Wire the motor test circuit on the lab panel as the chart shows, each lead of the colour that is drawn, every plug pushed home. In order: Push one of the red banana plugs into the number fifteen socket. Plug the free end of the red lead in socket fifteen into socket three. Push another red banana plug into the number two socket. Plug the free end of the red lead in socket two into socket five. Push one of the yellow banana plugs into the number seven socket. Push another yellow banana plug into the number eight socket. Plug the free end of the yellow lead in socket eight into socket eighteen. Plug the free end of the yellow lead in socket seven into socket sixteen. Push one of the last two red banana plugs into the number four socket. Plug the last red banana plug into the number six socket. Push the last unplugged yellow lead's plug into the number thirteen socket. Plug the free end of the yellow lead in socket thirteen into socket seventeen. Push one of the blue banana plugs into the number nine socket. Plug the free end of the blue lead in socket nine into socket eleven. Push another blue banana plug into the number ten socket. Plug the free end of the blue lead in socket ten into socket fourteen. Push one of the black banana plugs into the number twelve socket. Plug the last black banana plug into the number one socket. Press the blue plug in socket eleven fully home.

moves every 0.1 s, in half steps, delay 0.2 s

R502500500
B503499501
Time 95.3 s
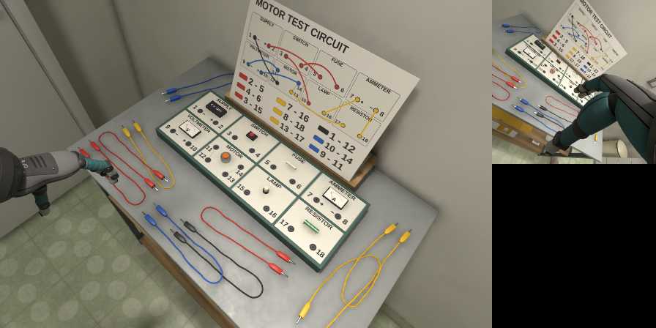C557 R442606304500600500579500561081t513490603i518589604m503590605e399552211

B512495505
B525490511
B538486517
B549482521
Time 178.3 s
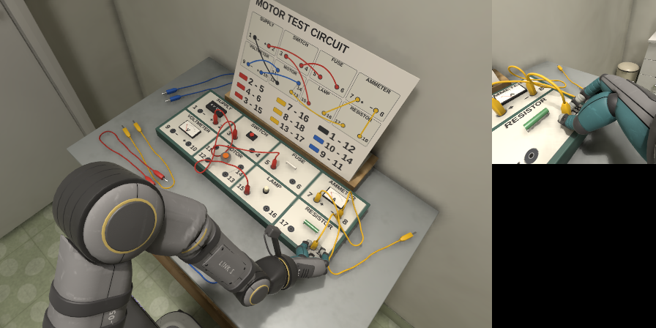C557 R545671306529565571592501462005t516526604i514550605m506538552e468576283

R500496498t497499500m500500505
R497478490m500500505
R495454480m499500505
R502416472500504500500m499500504
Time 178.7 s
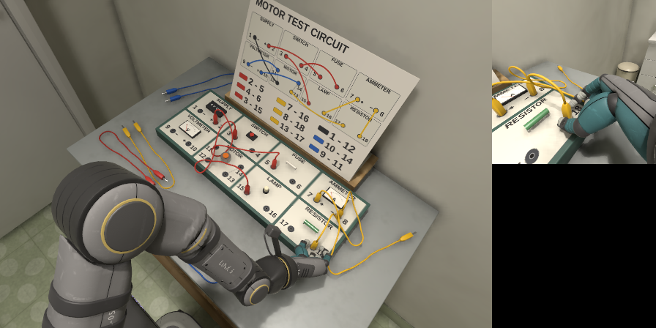C557 R545671306529565571592501462013t514522604i513557605m506537557e468575283

R520392471500508500500m500500502
R559396485498516500500m500500502
R598418504498526502500m500500501e491488487
R635448522496534502500
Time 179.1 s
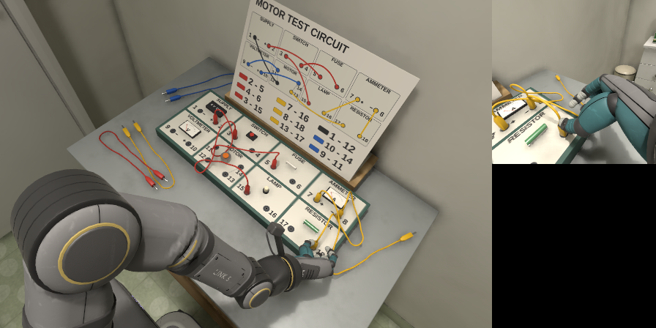C557 R546659302530565570592500460012t513522604i513557605m505536562e465567275

R654472531496538502500
R664488534496542502500
R664502536498542502500
R652532535498538502500
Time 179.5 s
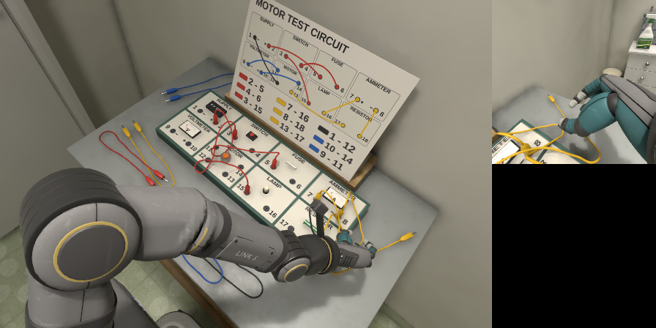C557 R566651304541566563584500445012t513522604i513557605m505536562e465568276

R634568532498534500500
R611606527498528500500
R591628521500522500500
R567626516500516500500
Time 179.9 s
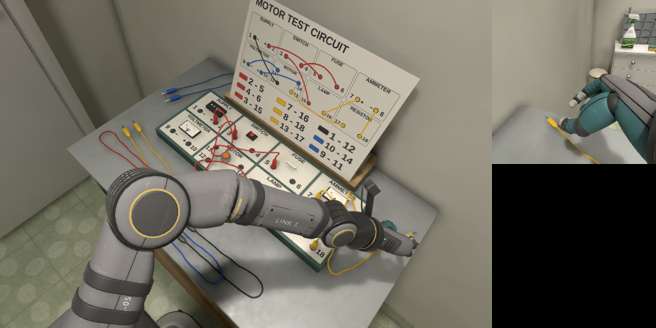C557 R589655309552568553571500430012t513522604i513557605m505536562e473588290

R549608511500512502500
R530574506
R516544501500504500500
hold
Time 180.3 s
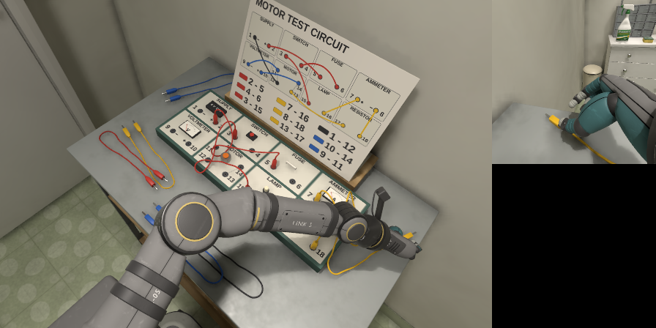C557 R600672312556568547565500424012t513522604i513557605m505536562e482614294

hold
hold
hold
hold
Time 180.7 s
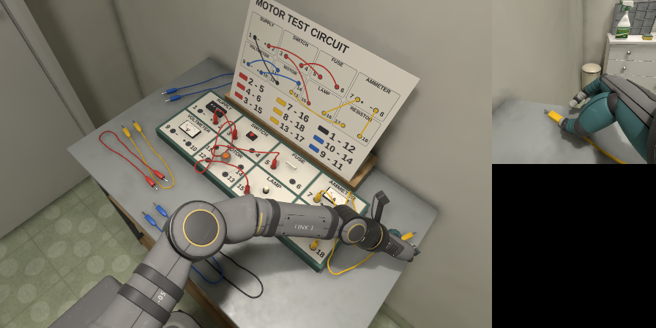C557 R601676312556568547564500423012t513522604i513557605m505536562e484620294

hold
hold
R498500500
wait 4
R506504502
R510512507
R515520511
